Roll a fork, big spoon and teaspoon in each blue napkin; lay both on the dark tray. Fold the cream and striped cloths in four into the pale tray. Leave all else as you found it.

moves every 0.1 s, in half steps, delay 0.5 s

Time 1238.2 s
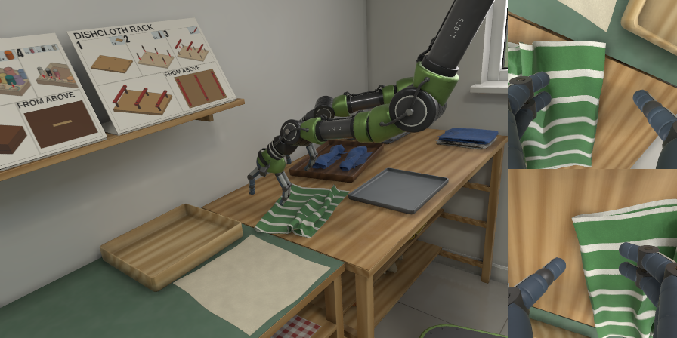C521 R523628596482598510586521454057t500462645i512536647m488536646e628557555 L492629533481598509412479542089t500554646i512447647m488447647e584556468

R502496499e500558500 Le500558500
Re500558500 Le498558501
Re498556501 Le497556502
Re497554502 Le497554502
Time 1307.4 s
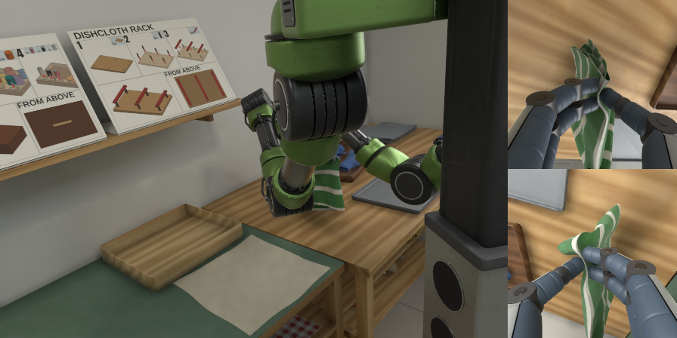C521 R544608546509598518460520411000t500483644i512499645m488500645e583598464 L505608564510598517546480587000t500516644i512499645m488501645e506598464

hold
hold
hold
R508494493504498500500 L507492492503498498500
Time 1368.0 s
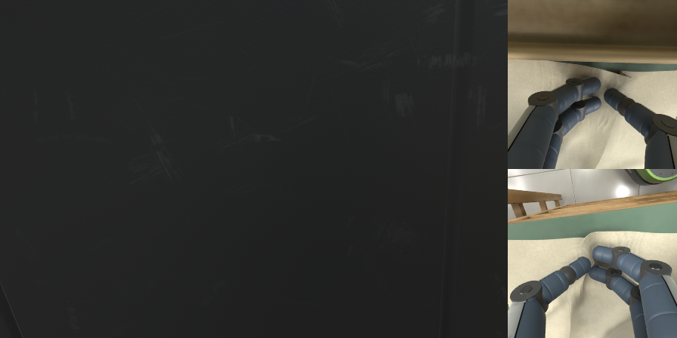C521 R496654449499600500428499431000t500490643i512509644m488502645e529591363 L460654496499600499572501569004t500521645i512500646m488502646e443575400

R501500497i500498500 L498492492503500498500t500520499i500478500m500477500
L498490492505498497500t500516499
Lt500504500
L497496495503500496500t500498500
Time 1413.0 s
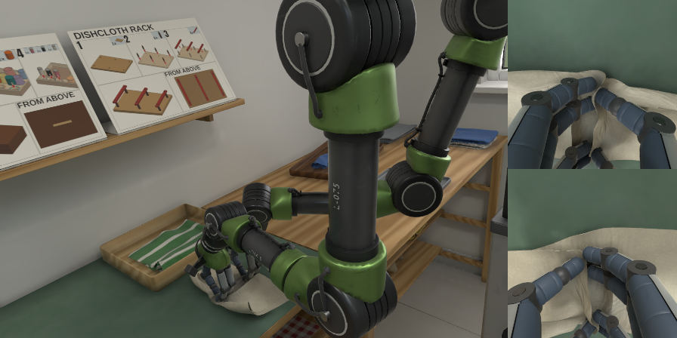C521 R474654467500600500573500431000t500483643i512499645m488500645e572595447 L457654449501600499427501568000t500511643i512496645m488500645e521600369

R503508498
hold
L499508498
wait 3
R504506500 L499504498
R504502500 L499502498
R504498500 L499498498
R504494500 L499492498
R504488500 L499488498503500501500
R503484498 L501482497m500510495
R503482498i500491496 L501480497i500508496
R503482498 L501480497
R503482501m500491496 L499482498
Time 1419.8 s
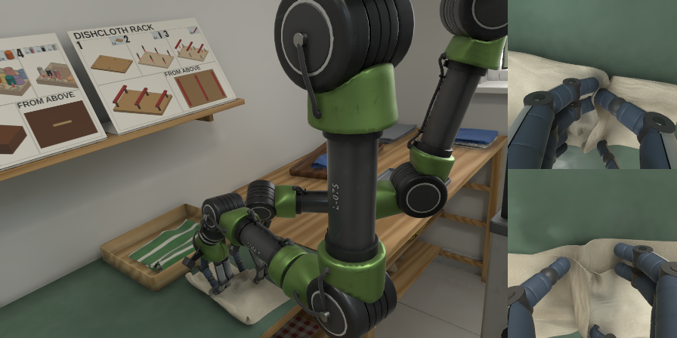C521 R476653468499600499572501431047t500467646i512531647m488531647e575596447 L457648449501600500426500567000t500511642i512498644m488499645e521600369

R503508501
R502506499
hold
hold
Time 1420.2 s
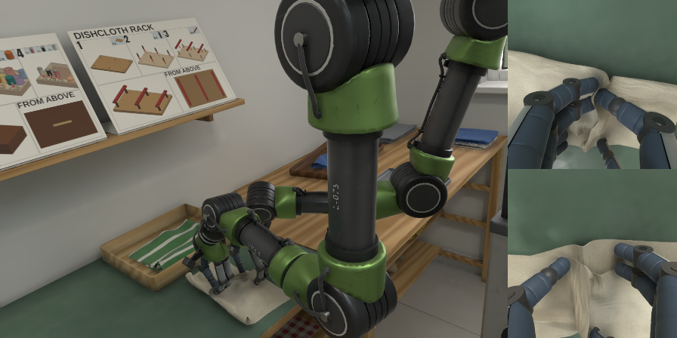C521 R476654468499600499572501431047t500467645i512531646m488531647e575596447 L457648449501600500426500567000t500511642i512498644m488499645e521600369

Ri500501501
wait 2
R503506501t500505500i500495500m500495500
R501506502
R499506503500500500500t500505500
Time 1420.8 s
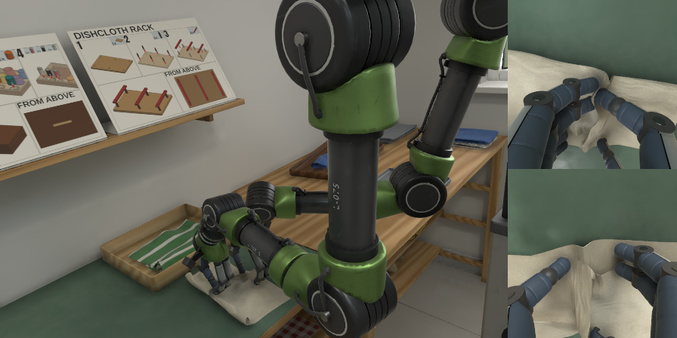C521 R476654468499600499572500431047t500468645i512531646m488532647e575596447 L457648449500600500426500567000t500511642i512498644m488499645e521600369

R496504505t500505500i500495500m500494500
R497506506t500505500m500499500
R497506506t500505500i500495500
R497506506t500505500i500495500
R497504504t500505500i500495500m500499499
R497504504t500505500i500499500
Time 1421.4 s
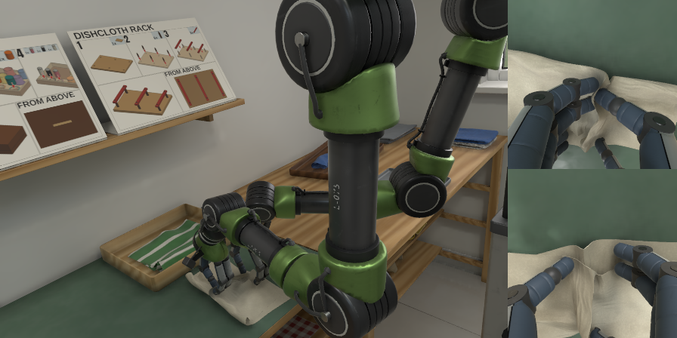C521 R475654468499600499573500431042t500472645i512530647m488531647e574595447 L457648449500600500426500567000t500511642i512498644m488499645e521600369

R496506505t500505500
R497506506t500505500
R497504506t500505500i500498499
R497506504t500505500i500498500
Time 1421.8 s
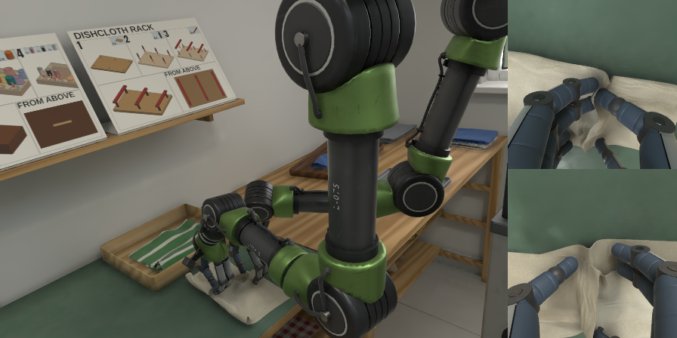C521 R474654469499600499572500431037t500476646i512529647m488532647e573595447 L457648449501600500426500567000t500511642i512498644m488499645e521600369

R497506504t500506500i500499500
R497506504t500505500i500499500
Rt500506500i500499500
R499506503t500506499i500499499
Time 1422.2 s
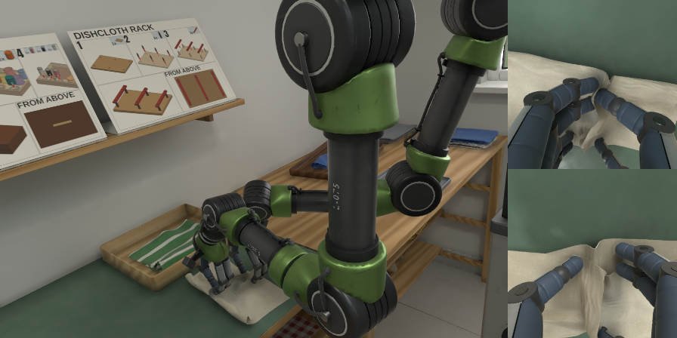C521 R474654470500600499572500431034t500482646i512533647m488532646e572595447 L457648449501600500426500567000t500511642i512498644m488499645e521600369

R499506503t500502499i500499499
R499506503t500507497i500493499m500495500
Rt500512494i500488498m500490498
Rt500516492i500484497m500486497
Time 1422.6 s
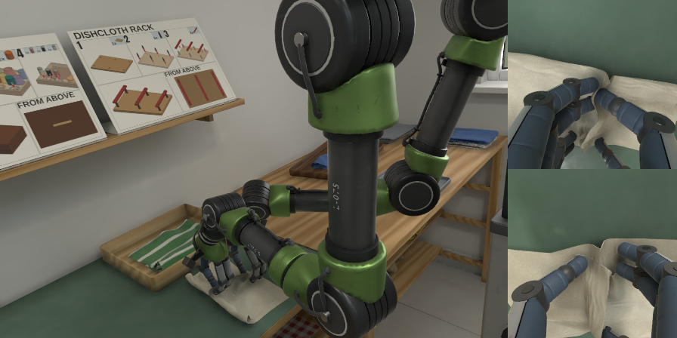C521 R473653470499600499572500431030t500487646i512536647m488532646e572595448 L457648449501600500426500567000t500511642i512498644m488499645e521600369

Ri500484498
Rt500507497i500488498m500492498
Rt500504499i500492499m500495499
Rt500503500i500493499m500495500
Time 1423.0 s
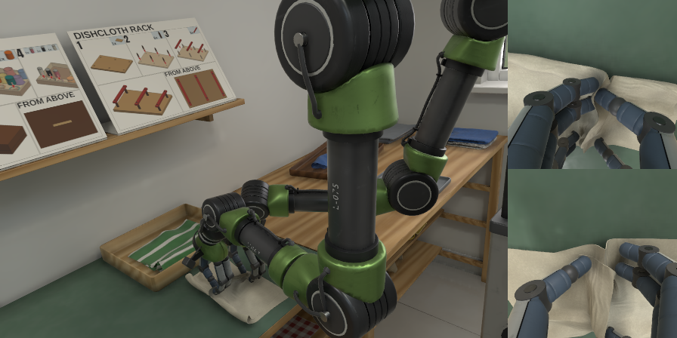C521 R472654471499600499572500431024t500492644i512536646m488530646e571594448 L457648449501600500426500567000t500511642i512498644m488499645e521600369

Rt500504500
Rt500505499i500495499m500494499
Rt500506498i500495499m500493498
Rt500506498i500494499m500492498
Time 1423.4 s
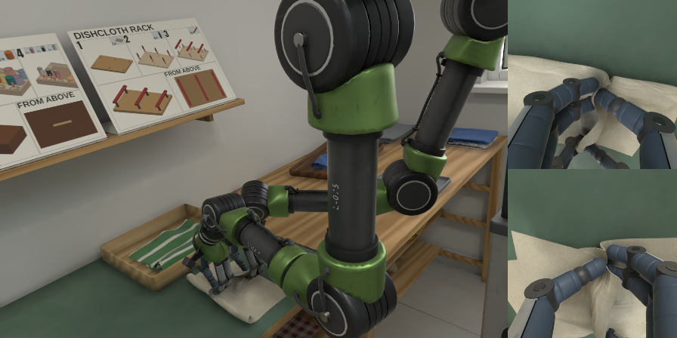C521 R472654471499600499572500431000t500505638i512521644m488519644e571594448 L456648449501600500426500567000t500511642i512498644m488500645e521600369

hold
R502498499496500497500t500495502i500499500m500497499
R500496500494500494500t500475505i500507501m500506500
R498496501493500492500t500464506i500513502m500513501
R497496502495500491500t500468504i500514502m500514502
Rt500476501i500509501
R498498501t500481500
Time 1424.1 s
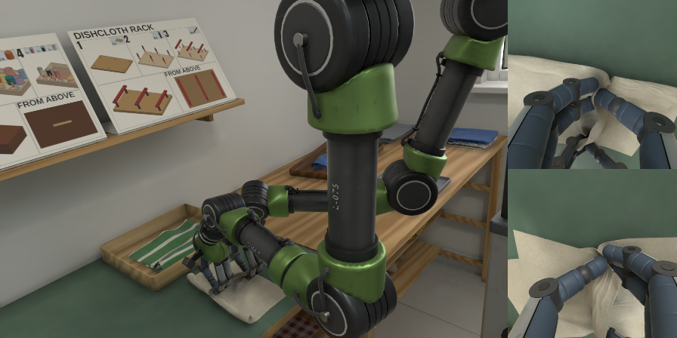C521 R472654471499600499572500431000t500507640i512519645m488519645e571594448 L456648449501600500426500567000t500511642i512498644m488499645e521600369

R497500502t500485500
Rt500489500
R497500502
R497500499t500496501i500499500m500499500
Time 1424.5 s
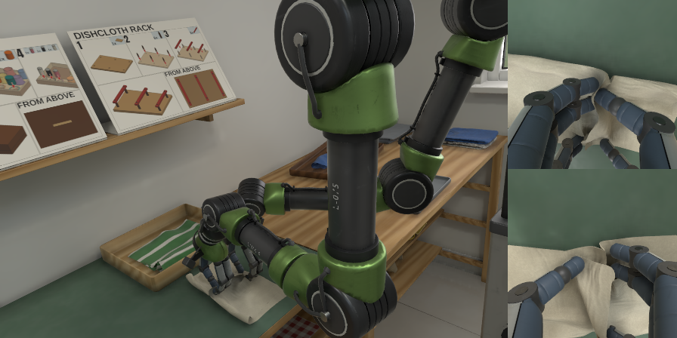C521 R472654471503600496572496431033t500479645i512529647m488529646e568593449 L457648449501600500426500567000t500511642i512498644m488499645e521600369

R497500499t500506500i500496499m500495499
R497500499t500513498i500491498m500491498
R497500499t500518496i500488497m500488497
R497498499t500513498i500491499
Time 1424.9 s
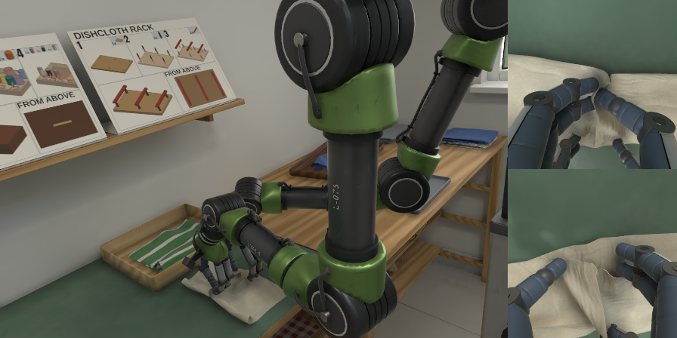C521 R471653471504600496572494431053t500463645i512533647m488532647e567593449 L457648449501600500426500567000t500511642i512498644m488499645e521600369

R497498499t500505500m500495500
R498498501t500500502i500498501
R498498501
R498498501t500489502i500512502m500513502
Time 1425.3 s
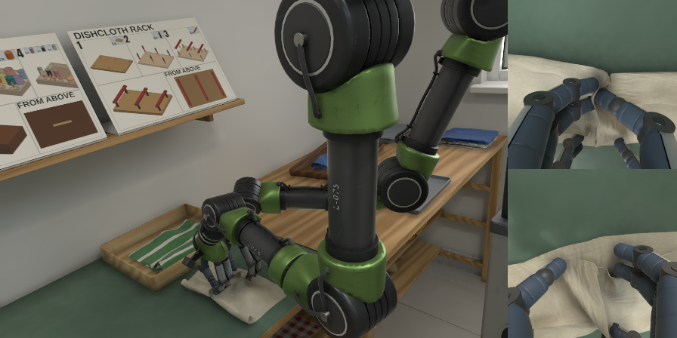C521 R470653471504600496572494431046t500466645i512529646m488528646e566592449 L457648449501600500426500567000t500511642i512498644m488499645e521600369

R498498501
Rt500491501
Rt500494501i500505500
hold
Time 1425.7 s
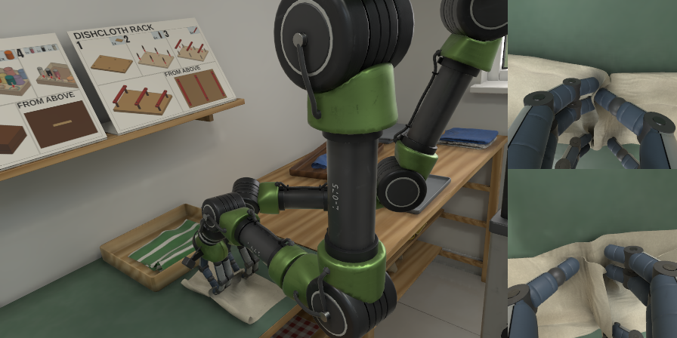C521 R470653471504600496572494431026t500477643i512521645m488520645e566592449 L456648449501600500426500567000t500511642i512498644m488499645e521600369

Rt500496501
hold
Rt500496500
R502498499
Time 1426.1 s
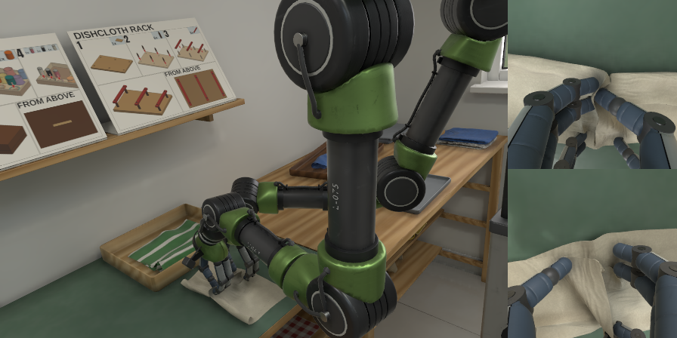C521 R469653472504600496572494431045t500469645i512531647m488531647e565592449 L457648449501600500426500567000t500511642i512498644m488499645e521600369

R502496499
R503492501
R504490500501500502500
R508490502504500503500t500501500
R514492504505500504500t500502500
R516494505506500506500
R519500505505500504500
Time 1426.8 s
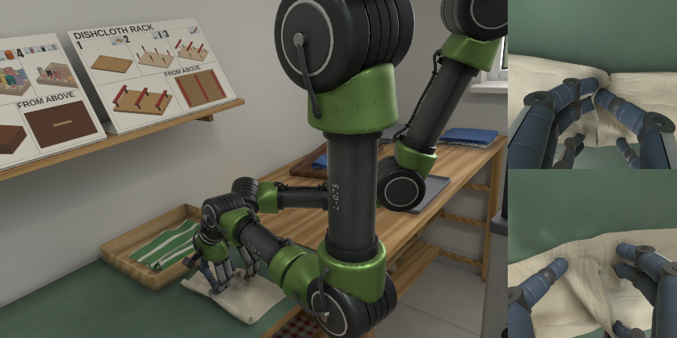C521 R469653471504600496572494431051t500464645i512533647m488533647e565592449 L456648449501600500426500567000t500511642i512498644m488499645e521600369

R516504505t500501500
R511506503
hold
R504504500501500502500
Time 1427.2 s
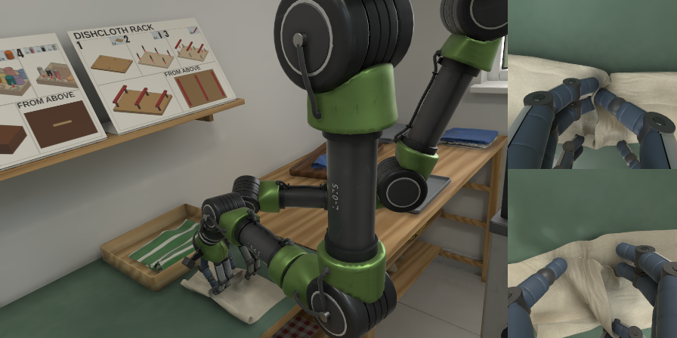C521 R470652472503600497572496431052t500464645i512533647m488533647e566593449 L456648449501600500426500567000t500511642i512498644m488499645e521600369

hold
hold
R502498499
hold
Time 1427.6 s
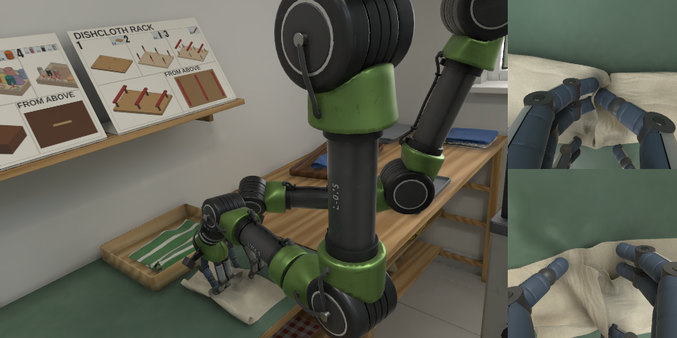C521 R472652473501600499572499431050t500465645i512533647m488533647e570594449 L457648449501600500426500567000t500511642i512498644m488499645e521600369

hold
R502502499
R502504499
R502508499
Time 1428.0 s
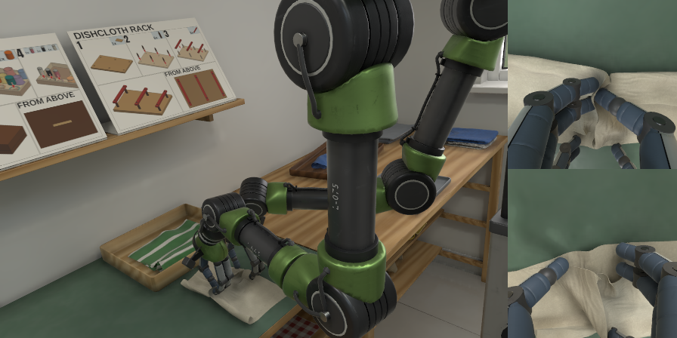C521 R472653473501600499572499431050t500466645i512533647m488533647e570594448 L456648449501600500426500567000t500511642i512498644m488499645e521600369

R502510499
R502510499
R503510501
hold
R503508501
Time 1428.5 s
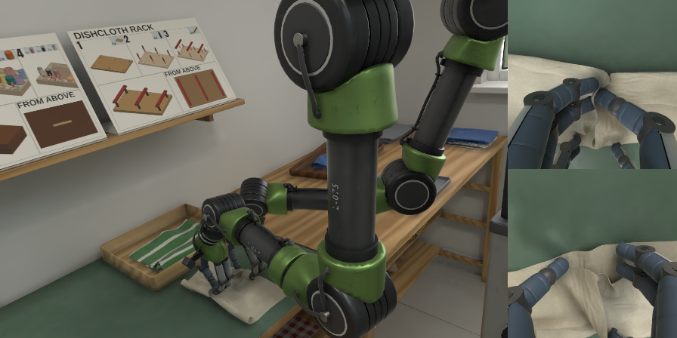C521 R472653473501600500572499431050t500466645i512533647m488533647e570594448 L456648449501600500426500567000t500511642i512498644m488499645e521600369

R502506499
hold
Ri500499500m500499500
R503506498i500498500
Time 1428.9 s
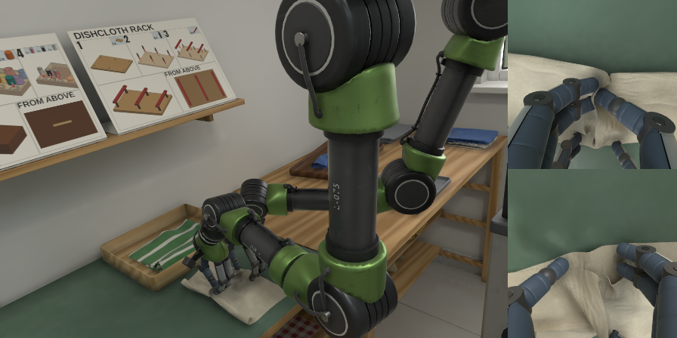C521 R472654473500600499573499431051t500466645i512534646m488533646e570594449 L457648449500600500426500567000t500511642i512498644m488499645e521600369

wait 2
Ri500498501
hold
R502506499499502498500
hold
Ri500498500
R503506498500500500500i500497500
Rt500499501
hold
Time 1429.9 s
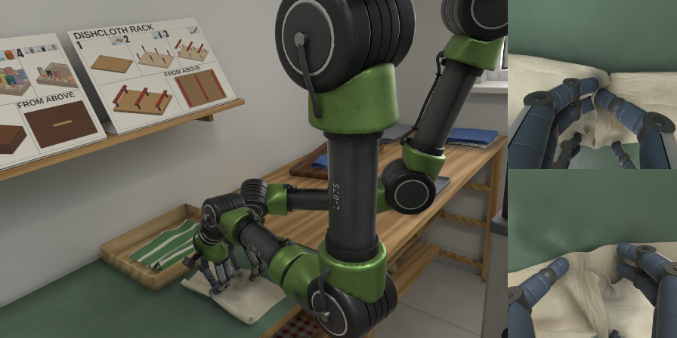C521 R472654473501600499573499431050t500466645i512534647m488533646e570594449 L457648449500600500426500567000t500511642i512498644m488499645e521600369

hold
Rt500505500i500494500m500495500
hold
Rm500495500
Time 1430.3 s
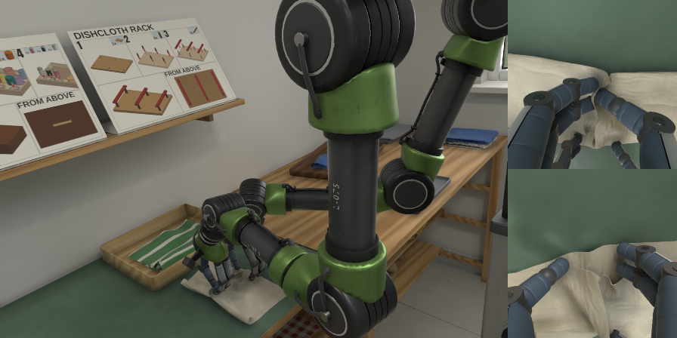C521 R472654473501600499572498431050t500466645i512534647m488533646e569594449 L457648449501600500426500567000t500511642i512498644m488499645e521600369

R504506500t500506500i500499500m500495500
Rm500495500
Rm500495500
Rt500506499m500495500
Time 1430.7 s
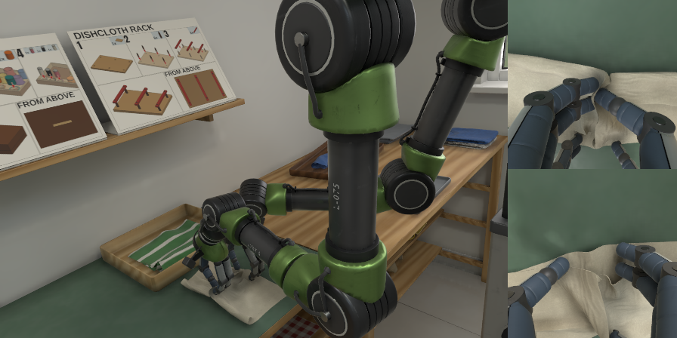C521 R472654473501600500572499431048t500466646i512533647m488531646e570594449 L457648449500600500426500567000t500511642i512498644m488499645e521600369

Rm500495500
Rt500506499i500499499m500495500
Rt500505500m500495500
Rm500495500
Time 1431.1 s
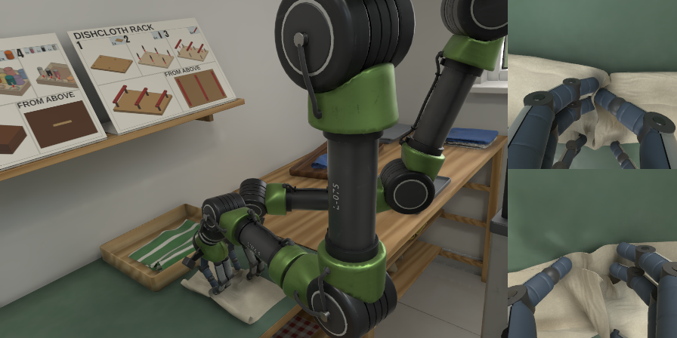C521 R472654473501600499572499431043t500469646i512534647m488525646e570594449 L457648449501600500426500567000t500511642i512498644m488499645e521600369

Rt500505500m500495500
Rt500505500m500494500
Rt500506500m500494500
Rt500506500m500497500
